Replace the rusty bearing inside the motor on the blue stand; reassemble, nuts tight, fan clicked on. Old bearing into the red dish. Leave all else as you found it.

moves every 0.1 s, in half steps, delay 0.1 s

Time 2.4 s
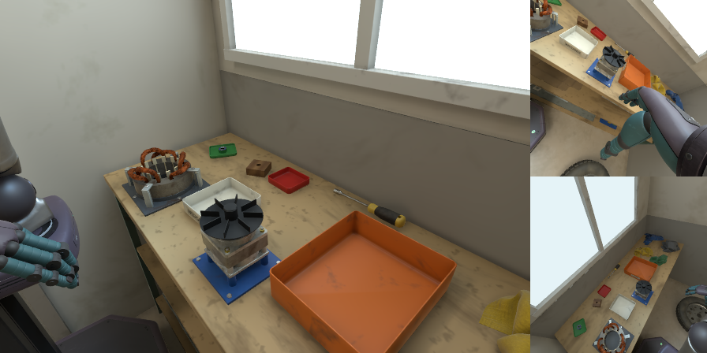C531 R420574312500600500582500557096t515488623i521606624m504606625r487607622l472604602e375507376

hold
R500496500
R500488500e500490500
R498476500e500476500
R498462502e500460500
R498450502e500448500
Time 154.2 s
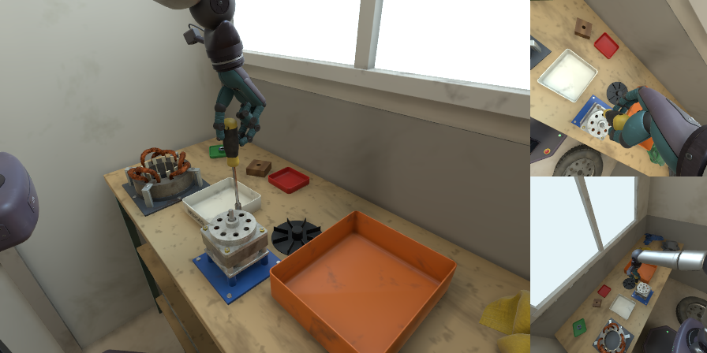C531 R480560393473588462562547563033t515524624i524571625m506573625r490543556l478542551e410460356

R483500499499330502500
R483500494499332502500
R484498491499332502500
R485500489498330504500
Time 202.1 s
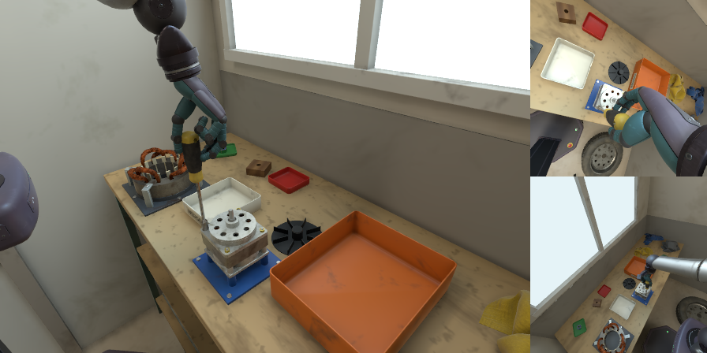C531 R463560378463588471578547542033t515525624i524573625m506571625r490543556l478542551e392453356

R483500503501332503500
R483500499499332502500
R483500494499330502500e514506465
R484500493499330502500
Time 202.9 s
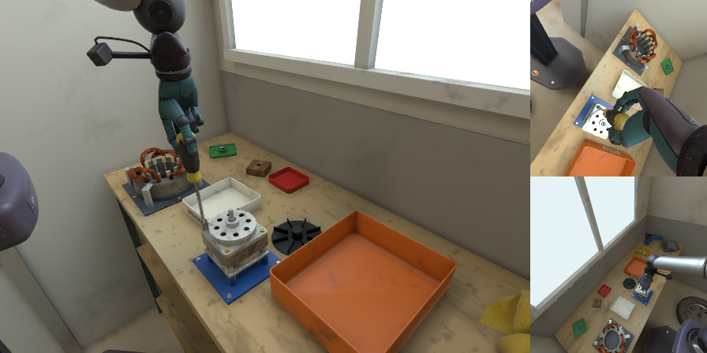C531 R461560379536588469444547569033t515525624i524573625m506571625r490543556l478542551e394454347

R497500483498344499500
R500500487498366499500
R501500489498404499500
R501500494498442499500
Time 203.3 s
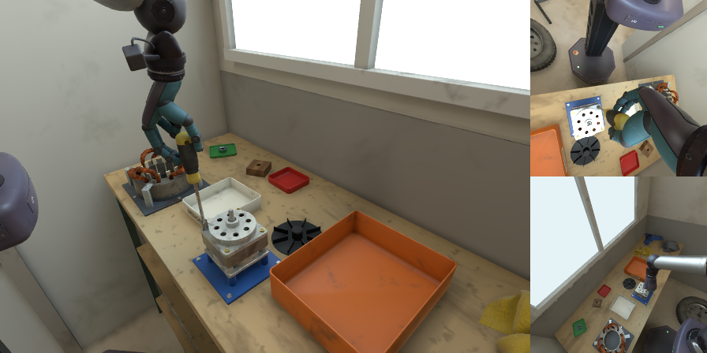C531 R461560378547588505412547505033t515525624i524573625m506571625r490543556l478542551e396455343

hold
hold
Rt499513498m500490497
hold
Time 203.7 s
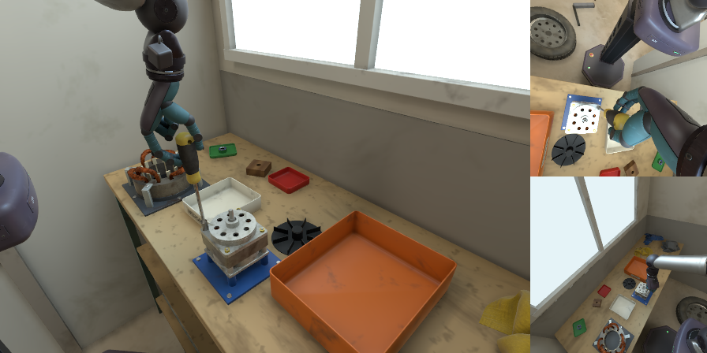C531 R461560378544588516413546483032t515525624i524573625m506571625r490543556l478542551e397455342

Rt499512498m501491497
Rt500506499i499496500m500496499
Rt501500500i500501500m500501500
Rt500498500i500502500m500502500
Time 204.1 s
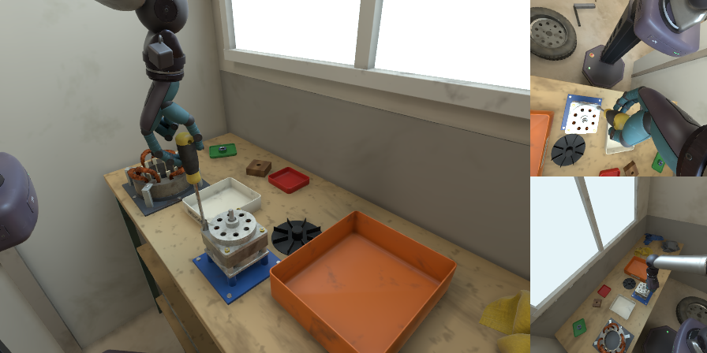C531 R461560378544589516413546482033t515524624i524573625m506571625r490543556l478542551e397455342

R499500497t500497500i500503500m500503500
Ri500502500
Rm500502500
Rt500499500i500499500m500502500r500499501l500500501
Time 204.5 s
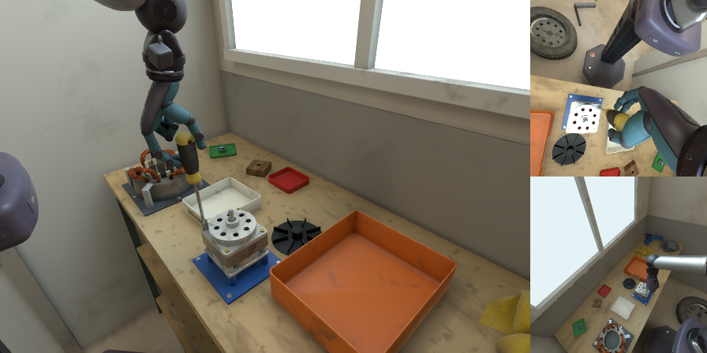C531 R461560378544588516413547483040t515521624i524577625m506574625r490543556l478542551e396455343

Rt500498500r500498504l500498504
R497496501500516500500t500497500l500499503
R497494503500542500500t500497500r500498506l500499504
R497492507500582500500i500501500r500500504
R498490510500618500500r500500503l501498504
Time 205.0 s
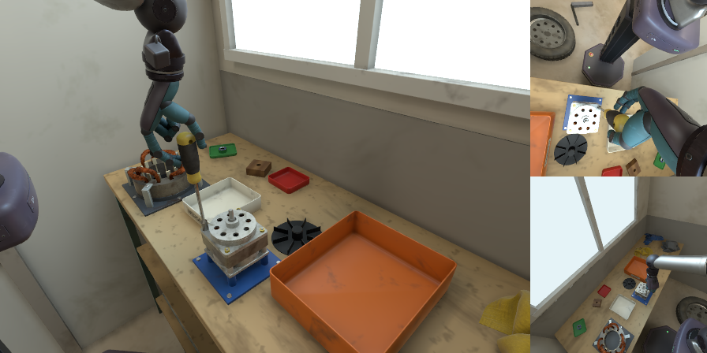C531 R461560378545588513412547488042t515519624i524576625m506576625r490541560l478541554e396455343

R500490513500644500500r500500502l501498503
R503492512500660500500r500500502l501499503
R506496511500666500500r500500502
R507498510501668498500r500500502
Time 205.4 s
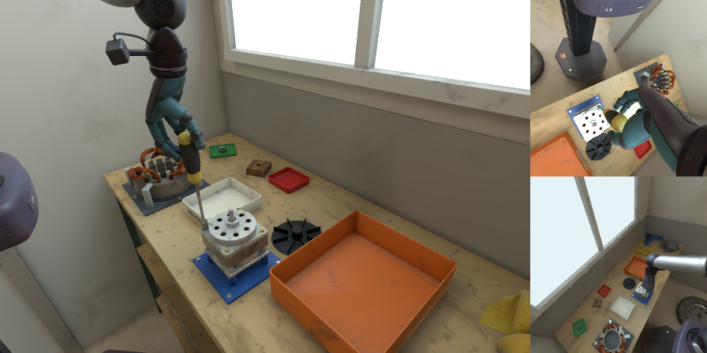C531 R461559378546588487419547535044t515518624i524576625m506576625r490541563l479539558e394454346

R510498507501670498500
R511498505501670498500
R513500501501670498500
R513500500501670498500
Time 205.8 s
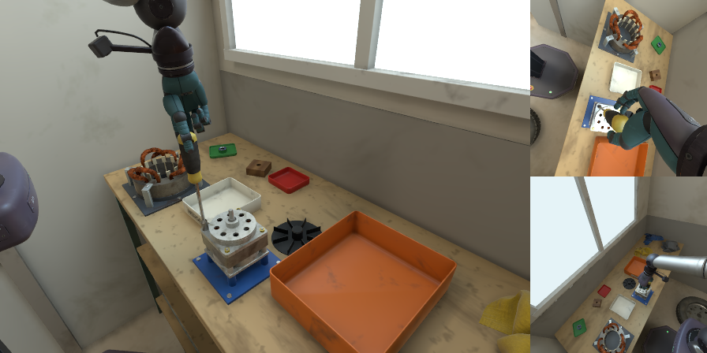C531 R462558378515588454485548587044t515518624i524577625m506576625r490541566l479539559e393453350

R512500497501670498500
R511498494501670498500
R509498491501668498500
R508498488501668498500
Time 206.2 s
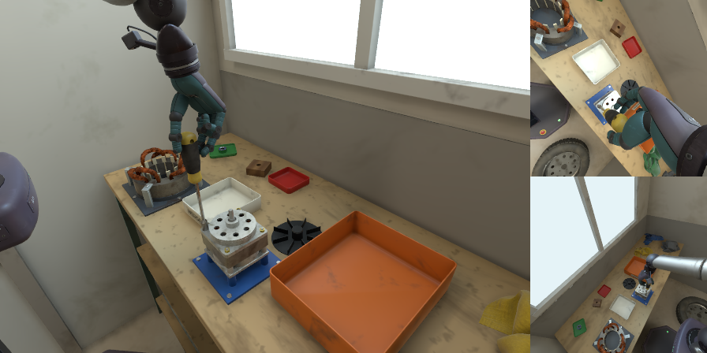C531 R462559378474588459557548567044t515518624i524577625m506576625r490541566l479539559e392453354

R504498486501670498500
R503498484501670498500
R500498485500670500500e497500516
R497500483500670500500e498500514
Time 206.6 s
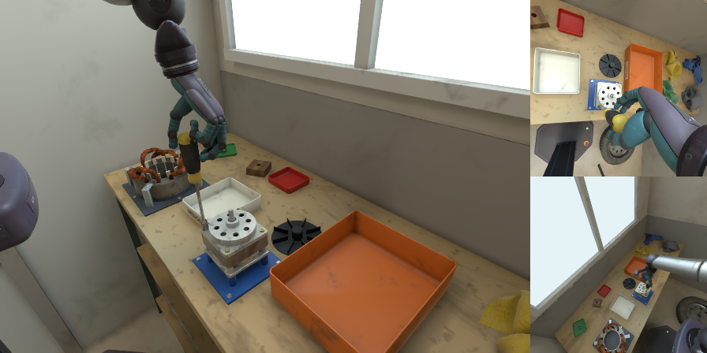C531 R462558378453588494588547499044t515518624i524577625m506576625r490541566l479539559e390453358

R494500484498670499500e499500513
R491500485498670499500
R488498488498670499500
R486498492500670500500
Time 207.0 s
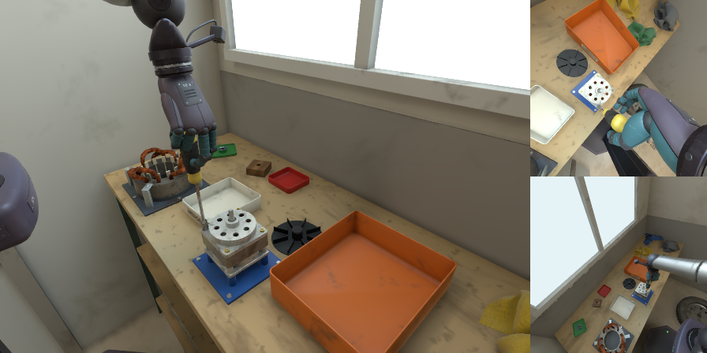C531 R462558378465588532555547431044t515518624i524577625m506576625r490541566l479539559e390452360

R485498495500670500500
R486500498500670500500
R485502500499670502500
R486504502499670502500
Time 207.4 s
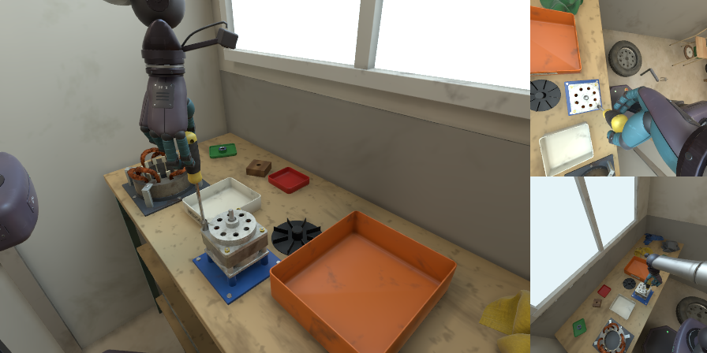C531 R462558378503588548483547414044t515518624i524577625m506576625r490541566l479539559e389452362

R487506505499656502500
R489508506500634500500
R491506505500596500500
R495504502500558500500
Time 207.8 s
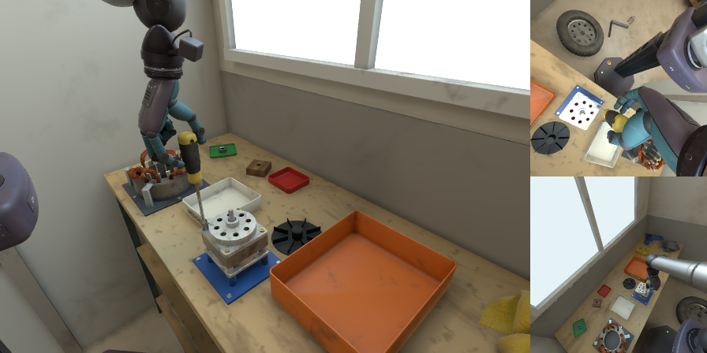C531 R461559378537588530424547455044t515518624i524577625m506576625r490541566l479539559e389453365

hold
hold
hold
hold
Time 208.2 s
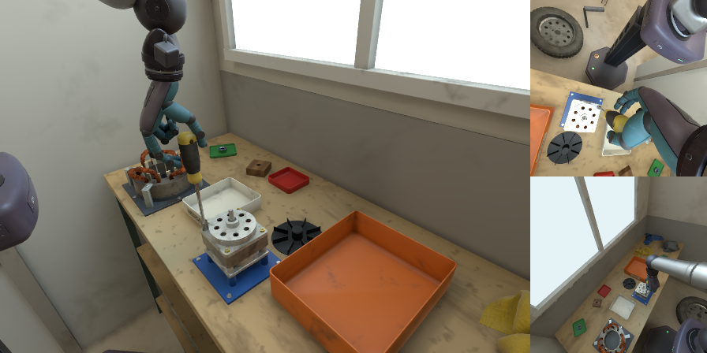C531 R461560378543588520415547475044t515518624i524577625m506576625r490541566l479539559e389453365

Rt500501500i499499500m501499500
Rt500504500i499495500m501495500
Rm500495500
Rt500504500i500495500m500495500
Rt500499500i501500500m499500500
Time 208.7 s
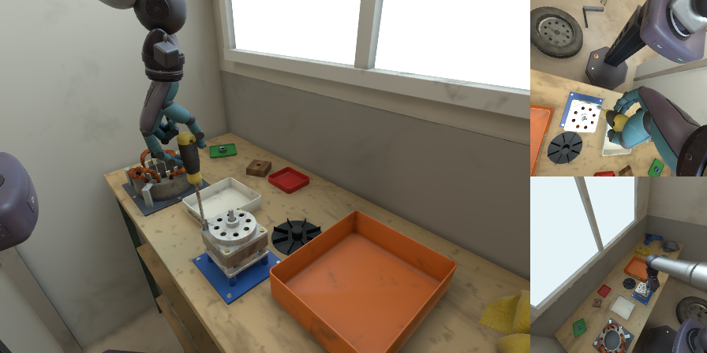C531 R461560378543588520415547475037t515520624i523573625m506572625r490541566l479539559e389453365

Rt501506499i500497499m500497499r500500499
Rt501513498i499494499m500494498r500500497l500500498
Rt501517497i499492499m500492498l501500497
Rr500500497
Ri499490498m500490497r500500497l501501497
hold
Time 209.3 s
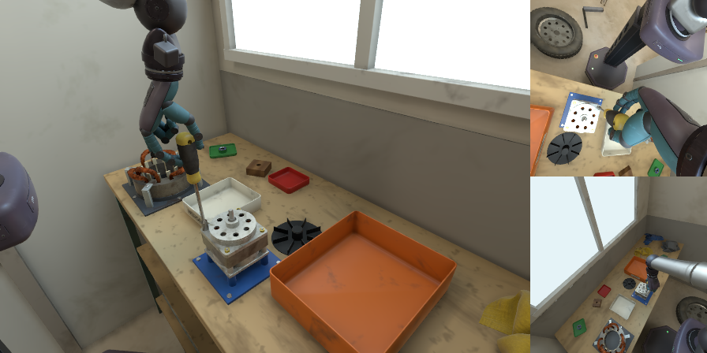C531 R461560378543588519415546475033t515524624i524572625m506572625r490541563l479539557e390453365

R502500496501484498500r500500497l500500498
R502500495501458498500r500500497l500500498
R503500493501418498500
R507500490503382499500r500501497l500501498
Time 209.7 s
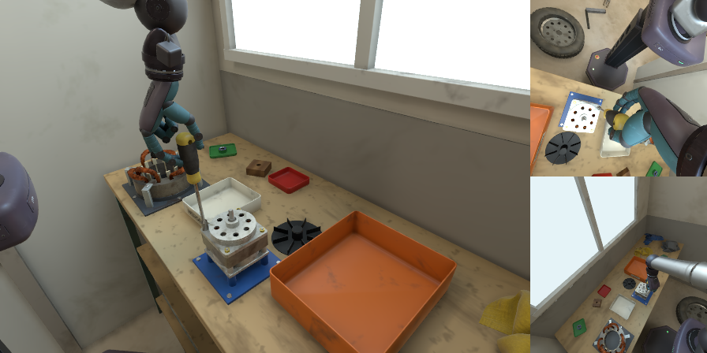C531 R461560378541588522417546470033t515524624i524572625m506572625r490541559l479540554e390453365

R510500492501354498500
R512500492501340498500
R513500495501334498500r499501499l500501499
R513500500500332500500
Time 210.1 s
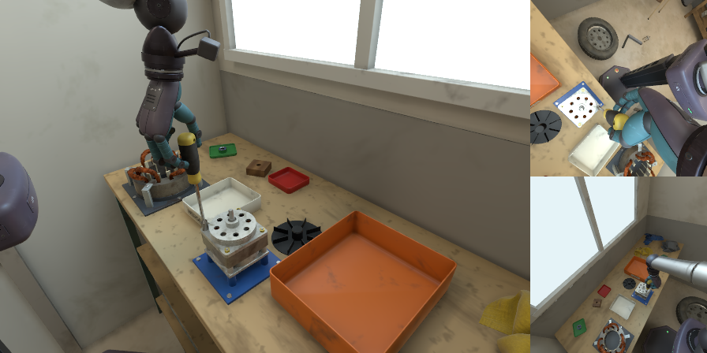C531 R462560377519588543453547425033t516524624i524572625m506572625r491541557l479541552e390453364

R513500501502330501500e503498479
R513500506502330501500e504498477
R510500507502330501500
R507500510503330499500
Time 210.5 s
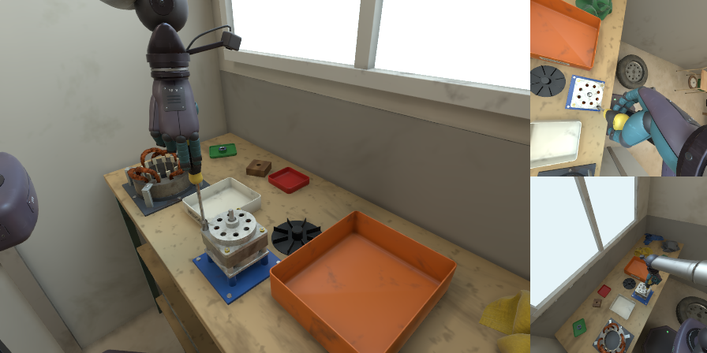C531 R462560377478588542527547416033t516524624i524572625m506572625r490542556l478542551e391453362

R503500512503330499500
R500500513503330499500
R498500514502332501500
R494500513500332500500t499514497r500501499
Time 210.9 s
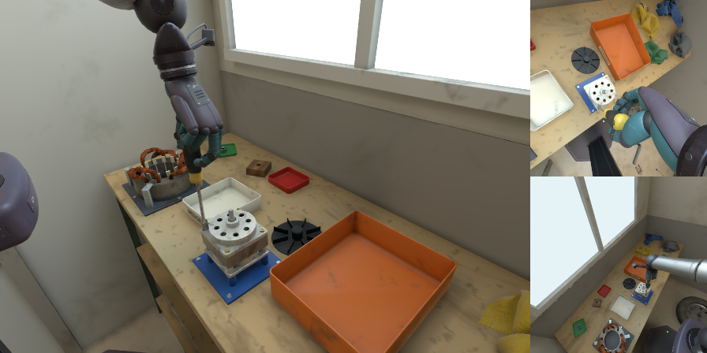C531 R463560378455588515578547459033t516524624i524572625m506572625r490542556l478542551e391453359

R491500511500332500500
R489500510502330501500
R486500507501330503500
R485500504499330502500
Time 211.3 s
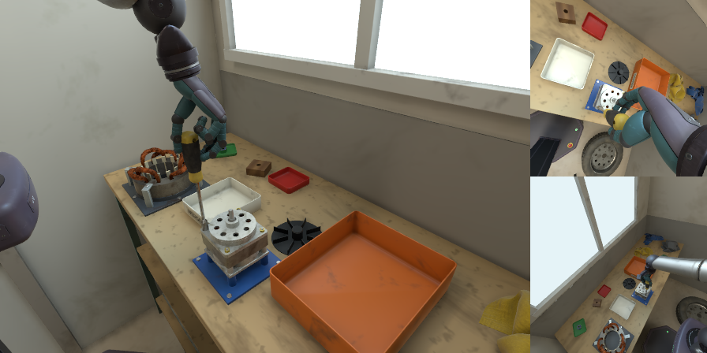C531 R463560379463588471578546542033t515524624i524572625m506572625r490543556l478542551e392453355

R484500501499330502500e514504465
R484500497499330502500
R483500494499330502500
R484500491499330502500
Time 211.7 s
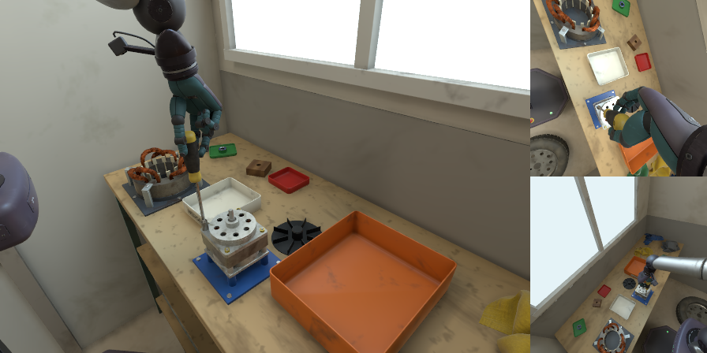C531 R462560379499588453517547587033t515524624i524572625m506572625r490543556l478542551e393453351

R485500489499330502500
R489500486499330502500
R491500485497330501500
R495500482498330499500
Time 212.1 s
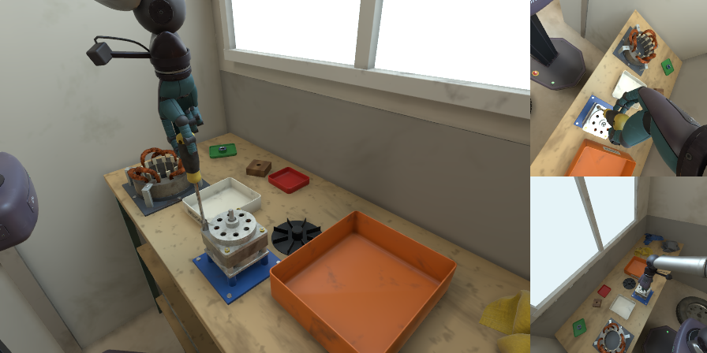C531 R461560379535588469444547569033t515524624i524572625m506572625r490543556l478542551e395454346

R497500483498344499500
R499500484498366499500
R501500489498404499500
R501500494498442499500
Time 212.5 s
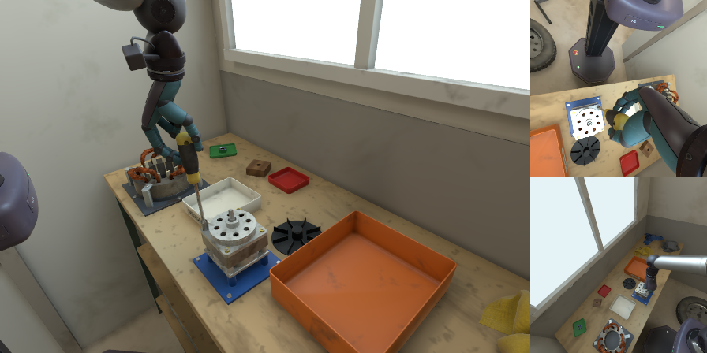C531 R461560378547588505412547505033t515524624i524572625m506572625r490543556l478542551e396455343

hold
hold
hold
hold
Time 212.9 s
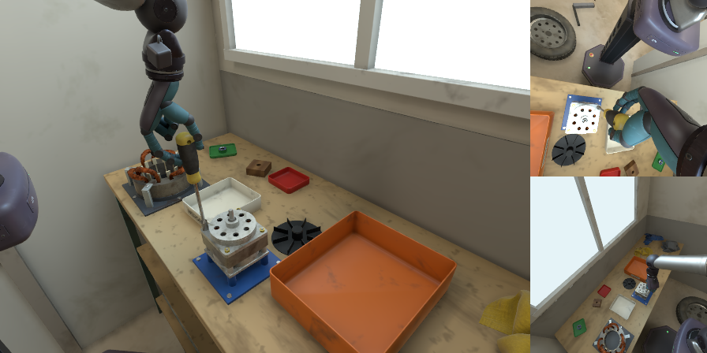C531 R461560378544588516413546483033t515524624i524572625m506572625r490543556l478542551e397455342

Rt500513497i498490498
Rt500506499i499495499m500496499
Rt500499500i500501500m500501500
Rt500498500i500502500m500503500
Rt500496500i500504500m500504500
hold
Rt500498500m500502500
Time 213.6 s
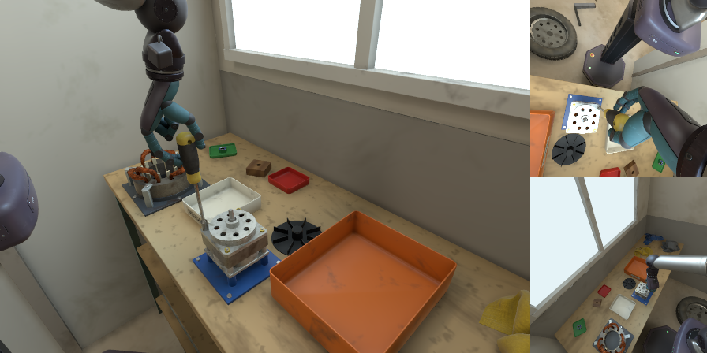C531 R461560378544588516413547483038t515521624i524574625m506574625r490543556l478542551e397455342

Rt500499500r500499504l500499501
Rt500499500r500499503l501498505
R498496499499516502500t500498500r500498507l500499504
R499492502499540506500r500499504l500499503
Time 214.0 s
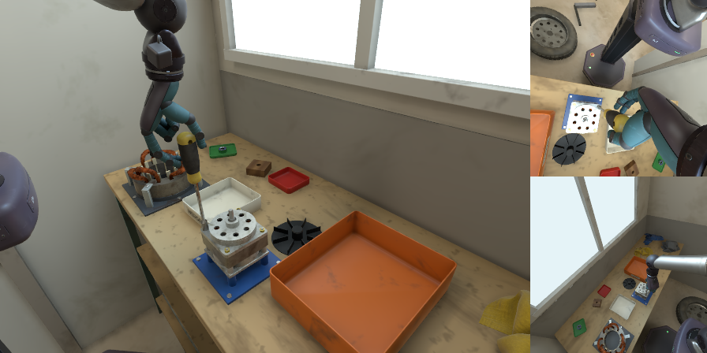C531 R461560378545588516413547483042t514519624i524576625m506576625r490542559l479540554e396455342

R500488504499576511500l500500502
R500486509500612513500r500500502
R502486510501638512500r500500502l501500502
R504488511503652512500r500500502
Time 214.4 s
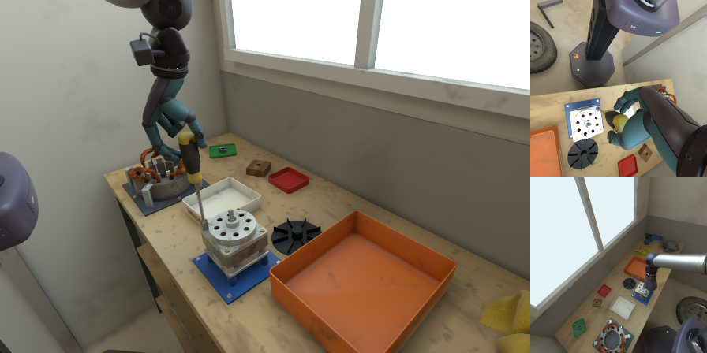C531 R461559378543590498411542517044t514518624i524576625m506576625r490541563l478540557e398455343

R505490509506658511500r500500502l500500502
R506494507510662511500r500500502
R507496503512662508500
R508498501513662506500l501500501
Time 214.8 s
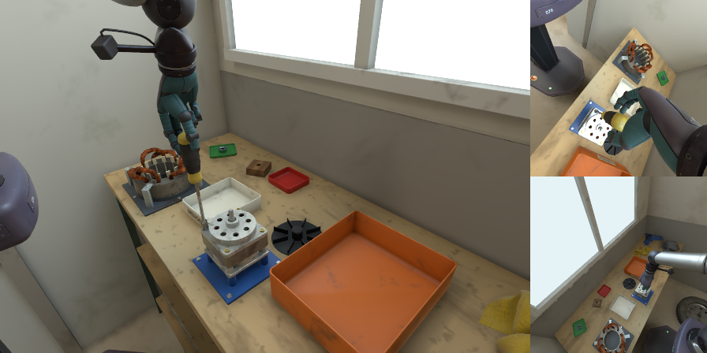C531 R462557378524593472450537579044t514518624i524576625m506576625r490541565l478540559e396455345

R507498499514662504500
R508498497515662500500l501499501
R506498496514658498500
R505496494513654495500
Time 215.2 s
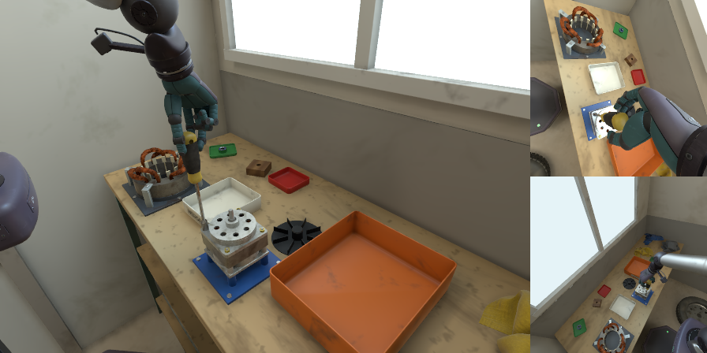C531 R462558378496595469526531592044t514518624i524576625m506576625r490541566l479539560e390452348

R502496495512646492500
R502496495509634491500
R502498495507624490500
R500498496507614490500
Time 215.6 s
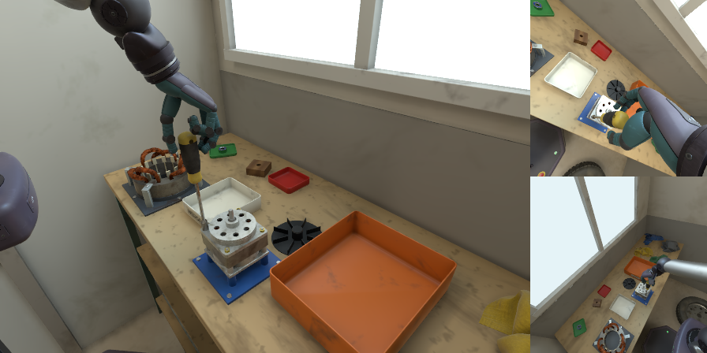C531 R462557378481597484583525550044t514518624i524576625m506576625r490541566l479539560e381450352

R500498496505610489500e471498524
R500498496503606488500
R500498496501608489500e490500533
R500498496499614488500
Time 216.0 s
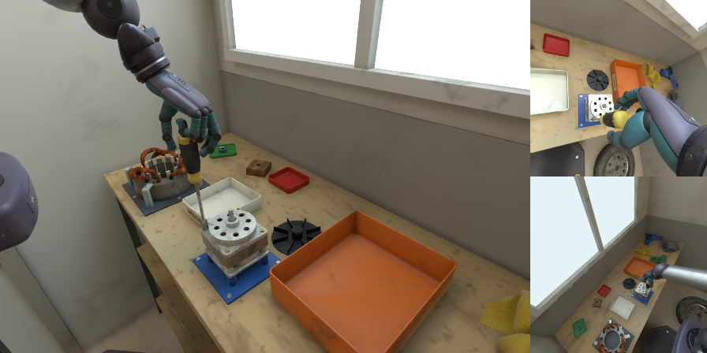C531 R462558378480598497598520498044t514518624i524576625m506576625r490541566l479539560e376450355

R500496496499618488500
R499498497495628487500
R497498497492640488500
R497498497490652489500
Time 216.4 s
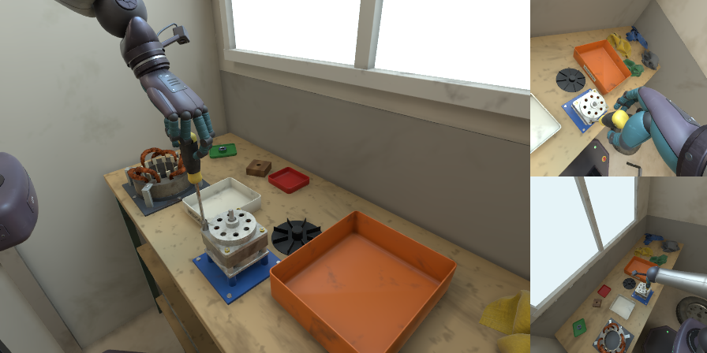C531 R462557378486599507580515442044t514518624i524576625m506576625r490541566l479539560e378450360

R496498498489658491500
R496500500485662493500
R495504502486662498500
R497508503485646500500
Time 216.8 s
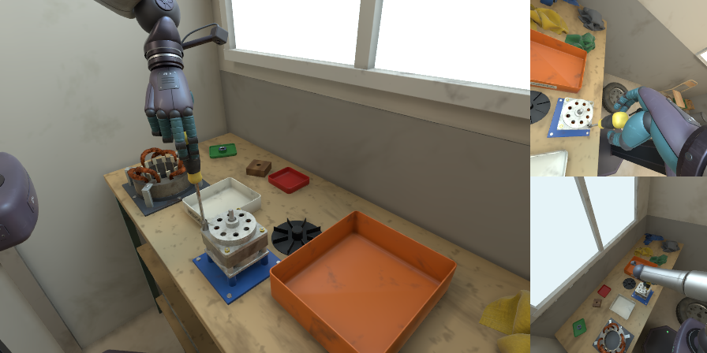C531 R462557378497600508523509403044t514518624i524576625m506576625r490541566l479539560e387453371

R497510503486626502500
R497508501489588504500
R497504501495552502500
hold
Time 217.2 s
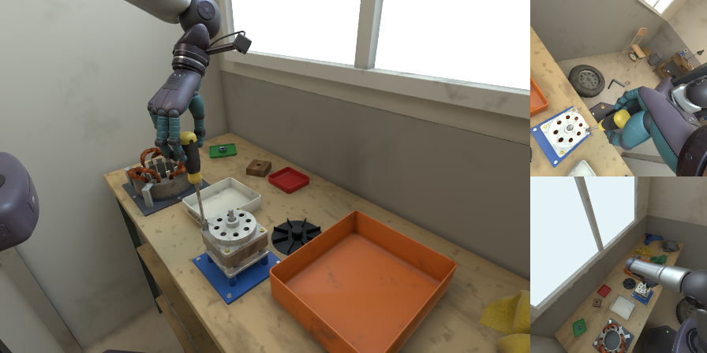C531 R462558378500600500452501412044t514518624i524576625m506576625r490541566l479539560e399461382

R498500499
hold
hold
Rt501502501i500497500m500498500
Rt501504501i500495500m500495500
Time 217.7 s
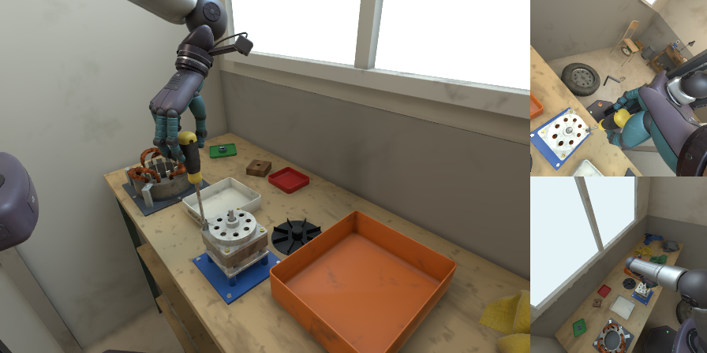C531 R462559378500600500446500416044t514518624i524576625m506576625r490541566l479539560e401462383

Rt500504500i500495500
Rt500505500i500495500m500495500
Rt500505500i500495500m500495500
Ri500495500m500495500
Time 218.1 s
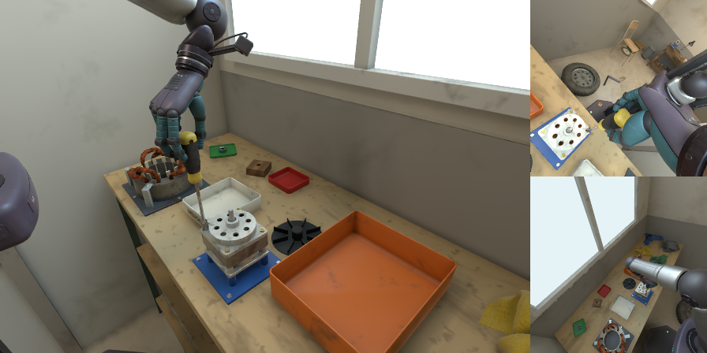C531 R462559378500600500446500416034t515522624i524571625m506571625r490541566l479539560e401462383

Rt500505500i500495500m500495500
Rt500501500i500499500m500499500
Rt500509498i499497499m500497499r500500499l500500499
Rt501515496i499494498m500495498r500500497l500500497
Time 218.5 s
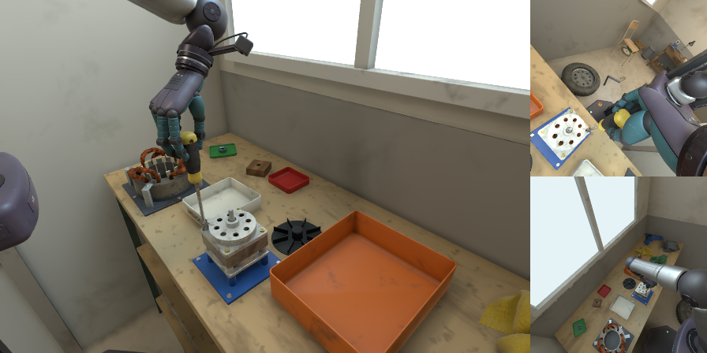C531 R462559378500600500446500416029t515523625i524568626m506567626r490541566l479539560e401462383

Rt501519495i498491498m500492497l501500497
Ri499491498r500500497
Ri499490497m500491496r500500497l501501497
R499500497500482500500
R499500497500456500500m500491497r500500497
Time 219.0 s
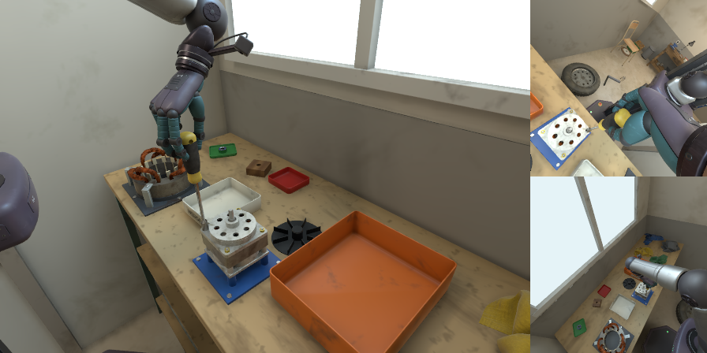C531 R462559378500600500446500416026t515526624i524567625m506567625r490540562l479539556e401462383

R499498497500416500500t502518495i498491498r500500497l500500498
R499498497500380500500
R498498499500354500500r500501497l500500498
R498498499500342500500
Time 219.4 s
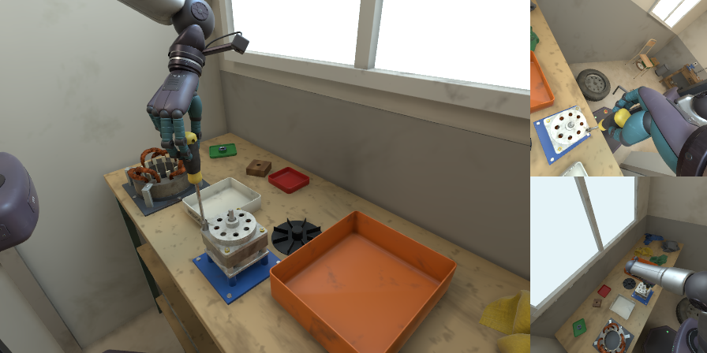C531 R462559378500600501476501403026t515526624i524567625m506567625r490540559l479540553e396459380

R498500499498336499500
R497500501498334499500r499501499l500501499
R497500501498338499500
R496500500500346500500
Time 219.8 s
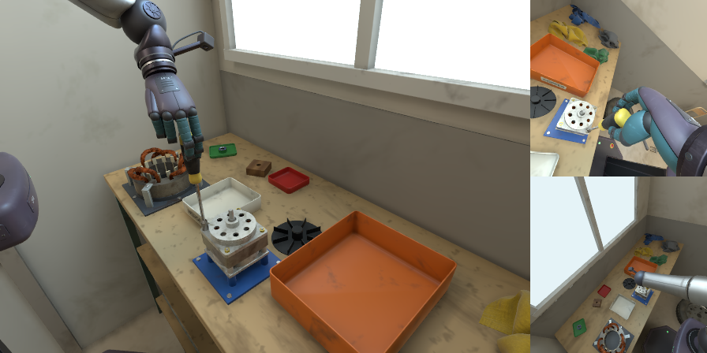C531 R462559378500600500555501417026t515526624i524567626m506567625r490541557l479540552e382452368

R496500500500364500500r500501499l500501499
R496500498501394498500
R498500499501424498500
R499500497501444498500
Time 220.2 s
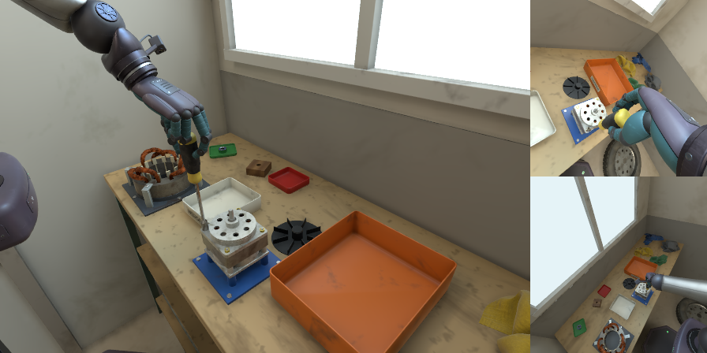C531 R462559378499600500597501476026t516526624i524567626m506567625r490542556l478541551e372450357

R501500498501454498500
R499500497501458498500
R501500498501460498500
R501500498500460500500
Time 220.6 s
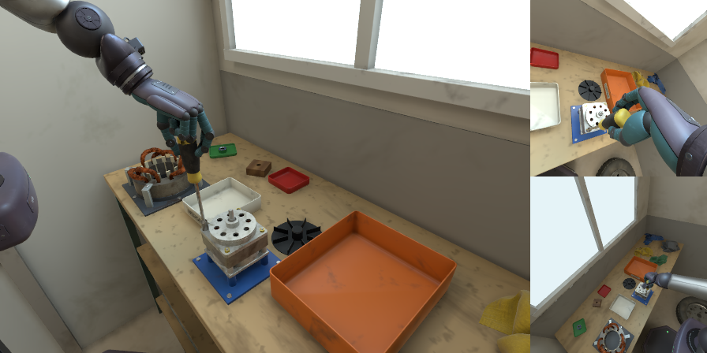C531 R462559378499600500600501503026t516526624i524567626m506567625r490543556l478542551e370449355

R502500496500460500500
R501500498500458500500
R501500498500458500500
R500500500500456500500
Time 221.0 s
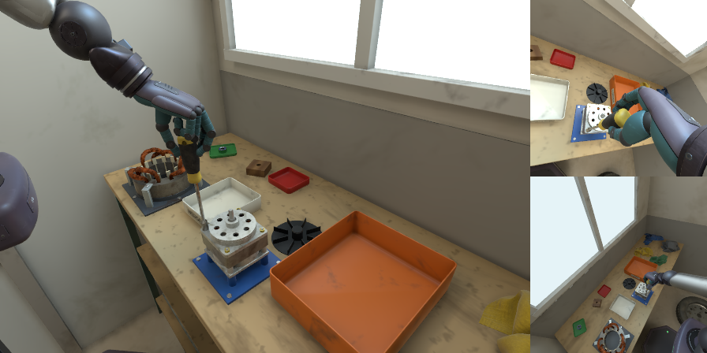C531 R462559378499600500597501523026t516526624i524567626m506567625r490543556l478542551e371449354

R500500500501456498500e518500490
R500500500501454498500
R500500500501454498500
R500498500501452498500
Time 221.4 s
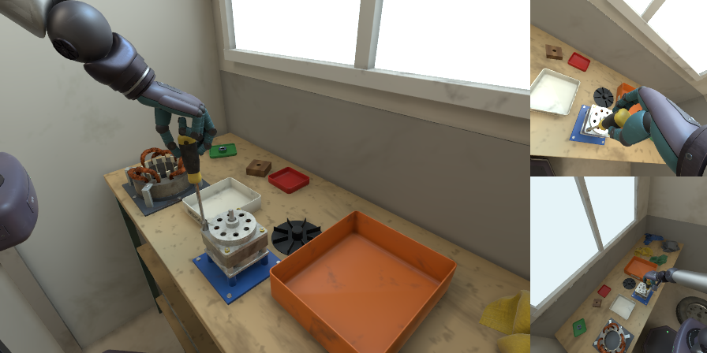C531 R462559378499600500591501541026t516526624i524567626m506567625r490543556l478542551e373449354

R500500500500434500500
R500500500500402500500
R500500500502368501500t500518496
R501500498502348501500
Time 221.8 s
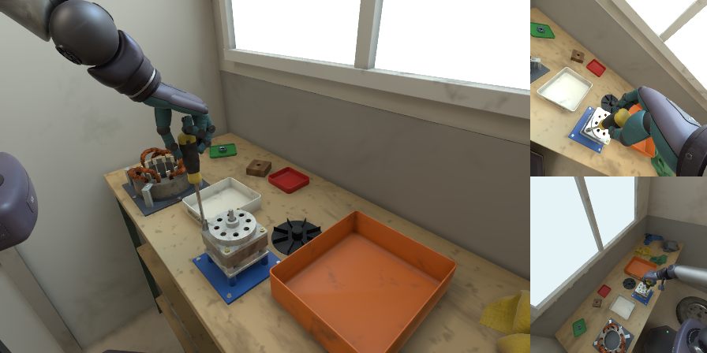C531 R462559378500600499572501569026t516526624i524567626m506567625r490543556l478542551e378450352

R502500496502338501500
R500500496502334501500
R498500495502332501500
R498500495502332501500
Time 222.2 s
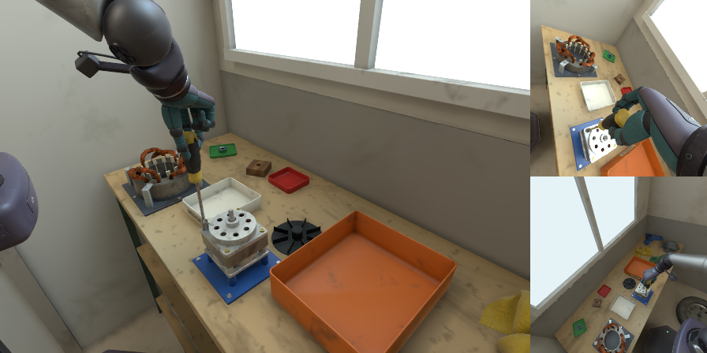C531 R462559378500600499500501600026t514526625i524567625m506567625r490543556l478542551e395454349

R498500495499344502500
R500500496499366502500
R499500497497400501500
R498500499499438502500
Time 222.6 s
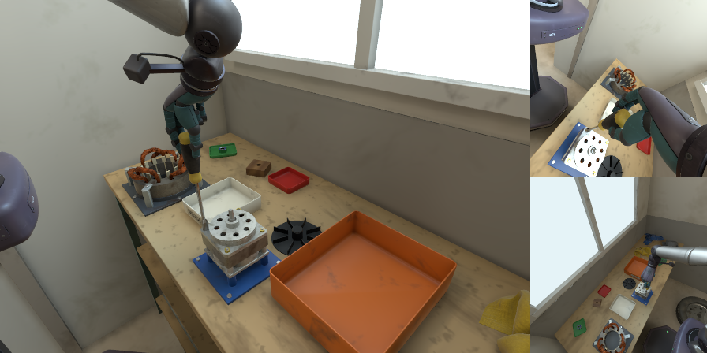C531 R462559378501600501427500568026t514526625i524567625m506567625r490543556l478542551e411461348

Rt502518495i499491498
hold
hold
hold
